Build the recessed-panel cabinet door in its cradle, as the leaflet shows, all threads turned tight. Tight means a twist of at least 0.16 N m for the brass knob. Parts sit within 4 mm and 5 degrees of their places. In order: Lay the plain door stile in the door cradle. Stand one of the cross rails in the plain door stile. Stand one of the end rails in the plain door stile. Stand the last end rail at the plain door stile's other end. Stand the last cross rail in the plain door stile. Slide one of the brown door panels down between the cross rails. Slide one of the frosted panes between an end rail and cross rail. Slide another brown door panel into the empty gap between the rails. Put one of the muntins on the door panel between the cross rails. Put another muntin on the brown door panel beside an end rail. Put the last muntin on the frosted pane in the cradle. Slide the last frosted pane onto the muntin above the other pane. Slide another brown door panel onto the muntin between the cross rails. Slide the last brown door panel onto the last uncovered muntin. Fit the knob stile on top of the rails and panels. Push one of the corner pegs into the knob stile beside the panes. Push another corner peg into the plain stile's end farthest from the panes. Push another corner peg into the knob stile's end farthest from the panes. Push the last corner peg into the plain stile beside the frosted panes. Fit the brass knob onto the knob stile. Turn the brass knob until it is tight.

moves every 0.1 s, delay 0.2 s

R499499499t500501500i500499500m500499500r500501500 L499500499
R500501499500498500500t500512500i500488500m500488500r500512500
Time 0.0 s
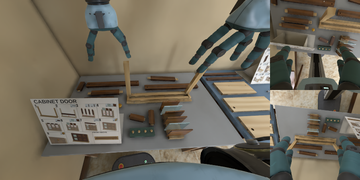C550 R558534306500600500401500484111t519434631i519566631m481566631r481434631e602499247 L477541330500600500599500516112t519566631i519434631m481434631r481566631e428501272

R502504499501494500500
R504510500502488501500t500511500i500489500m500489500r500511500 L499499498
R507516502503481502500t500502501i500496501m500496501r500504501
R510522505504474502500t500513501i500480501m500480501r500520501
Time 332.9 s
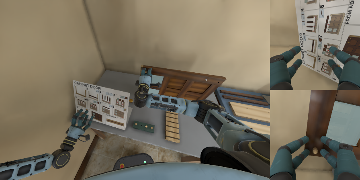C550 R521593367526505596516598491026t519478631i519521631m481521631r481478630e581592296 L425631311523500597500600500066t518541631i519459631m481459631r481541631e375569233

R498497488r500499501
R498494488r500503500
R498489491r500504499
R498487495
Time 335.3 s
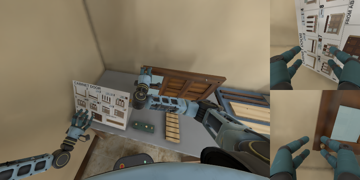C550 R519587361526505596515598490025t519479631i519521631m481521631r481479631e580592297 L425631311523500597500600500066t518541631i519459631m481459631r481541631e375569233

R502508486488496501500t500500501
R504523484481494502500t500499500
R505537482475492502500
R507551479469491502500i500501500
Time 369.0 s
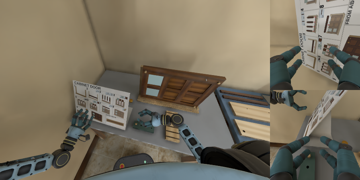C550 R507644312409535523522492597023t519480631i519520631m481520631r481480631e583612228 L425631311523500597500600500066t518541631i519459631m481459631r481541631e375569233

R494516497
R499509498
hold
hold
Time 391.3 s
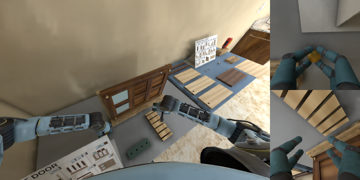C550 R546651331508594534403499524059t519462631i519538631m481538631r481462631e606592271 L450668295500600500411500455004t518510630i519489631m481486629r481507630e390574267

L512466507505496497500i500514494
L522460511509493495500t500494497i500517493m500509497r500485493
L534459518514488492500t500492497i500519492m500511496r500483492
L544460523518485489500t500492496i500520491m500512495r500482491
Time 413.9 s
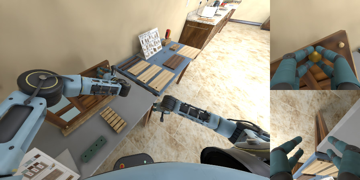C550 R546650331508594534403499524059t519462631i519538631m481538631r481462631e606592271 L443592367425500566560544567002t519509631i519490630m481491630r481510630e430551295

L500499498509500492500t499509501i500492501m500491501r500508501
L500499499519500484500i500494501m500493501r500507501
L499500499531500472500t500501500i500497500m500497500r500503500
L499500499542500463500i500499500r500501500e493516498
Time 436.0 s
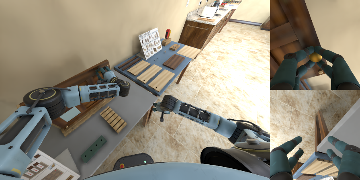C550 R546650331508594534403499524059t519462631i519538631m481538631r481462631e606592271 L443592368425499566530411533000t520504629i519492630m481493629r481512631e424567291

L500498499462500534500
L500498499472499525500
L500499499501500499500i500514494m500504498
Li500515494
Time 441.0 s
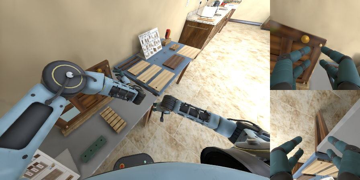C550 R546650331507594534403499524059t519462631i519538631m481538631r481462631e606592271 L465594362432500573569467564020t518520630i519484629m481483629r481517629e450544295

L490504535500508500500e484524501
L485502526m500495502e484518500
L485500517t500500501e487512500
L487499511e488508499
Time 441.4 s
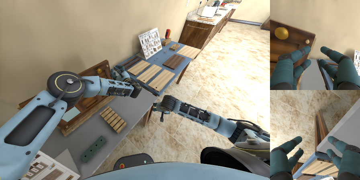C550 R546650331508594534403499524059t519462631i519538631m481538631r481462631e606592271 L466597377442501581576467555023t518521630i519481630m481481630r481519630e445554295

L489499508
L490500506
L491499505
L492499504
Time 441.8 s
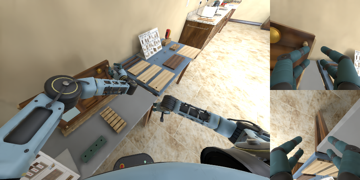C550 R546650331508594534403499524059t519462631i519538631m481538631r481462631e606592271 L461597383443501582578467554025t518521631i519480631m481479631r481520631e441557295

L494499503
L495499502
hold
Li500499501
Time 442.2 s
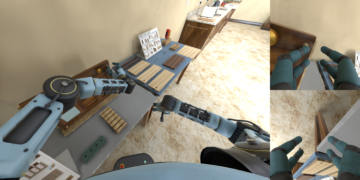C550 R546650331508594534403499524059t519462631i519538631m481538631r481462631e606592271 L459597385444501583578467553025t518521631i519480631m481479631r481520631e440558295

L500499498i500498501
L503499496
L507499492
L512499486
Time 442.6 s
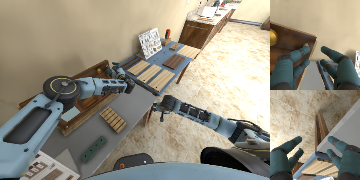C550 R546650331507594534403499524059t519462631i519538631m481538631r481462631e606592271 L459597385443501582578467553024t518521631i519480630m481479631r481520631e440558295

L517498477
L520496467
L517493457
L511490451
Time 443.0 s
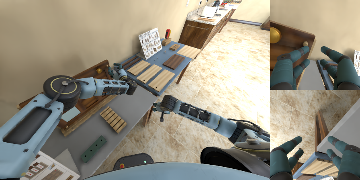C550 R546650331508594534403499524059t519462631i519538631m481538631r481462631e606592271 L463597381444501583578467553026t518521631i519479631m481479631r481521631e441557295

L505487448501500500500
L502487450e490482501
L500489459e496483499
L500492470e499489500
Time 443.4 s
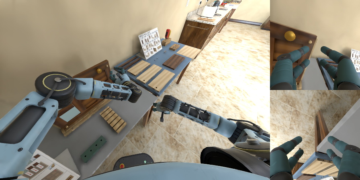C550 R546650331507594534403499524059t519462631i519538631m481538631r481462631e606592271 L468594366444501583578467553026t518521631i519479631m481479631r481521631e438553296

L500495482
hold
hold
hold
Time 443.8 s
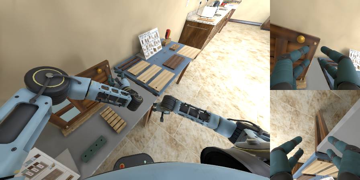C550 R546650331507594534403499524059t519462631i519538631m481538631r481462631e606592271 L468591355445500583578467552026t518521631i519479631m481479631r481521631e436549296

hold
L497500494499499500500t500512500i500489500m500488500r500512501e502497500
L494500488498497501500t500519500i500481500m500481500r500520501e507489500
L489500478497494503500i500483500r500518500e518471498
L484499469496491505500e529459495
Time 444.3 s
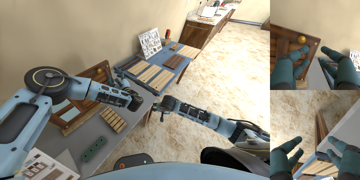C550 R546650331508594534403499524059t519462631i519538631m481538631r481462631e606592271 L468591354444500583578467553030t518523632i519477631m481477631r481522631e436549295

L480499460495489506500e536455491
L476498455494487507500e536459488
L475499455494486507500e532467487
L477499458495486506500e526477489
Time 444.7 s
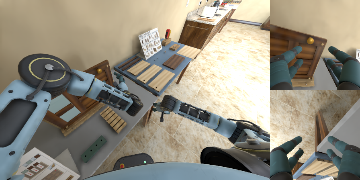C550 R546650331508594534403499524059t519462631i519538631m481538631r481462631e606592271 L464591345438501578575473560062t518539631i519461631m481461631r481540631e444537294

L482499467496489505500e518486492
L487499476497492503500e512491494
L492500486498495502500e507496497
hold
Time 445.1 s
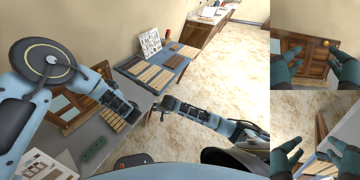C550 R546650331508594534403499524059t519462631i519538631m481538631r481462631e606592271 L456591331428500569568482571063t518540631i519460631m481460631r481540631e453528291

hold
hold
hold
hold
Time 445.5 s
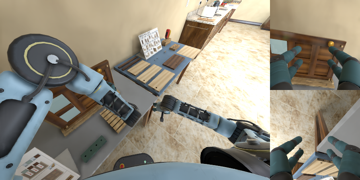C550 R546650331508594534403499524059t519462631i519538631m481538631r481462631e606592271 L454591328425500566565485574063t518540631i519460631m481460631r481540631e455526290

hold
hold
hold
hold
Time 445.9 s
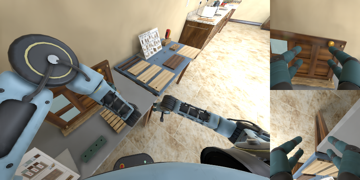C550 R546650331508594534403499524059t519462631i519538631m481538631r481462631e606592271 L454591328425500566565485574063t518540631i519460631m481460631r481540631e455526290

hold
hold
hold
hold
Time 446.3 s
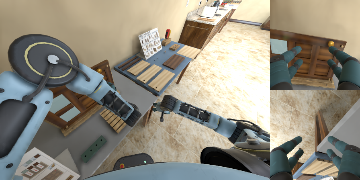C550 R546650331508594534403499524059t519462631i519538631m481538631r481462631e606592271 L454591328425500566565485574063t518540631i519460631m481460631r481540631e455526290

done
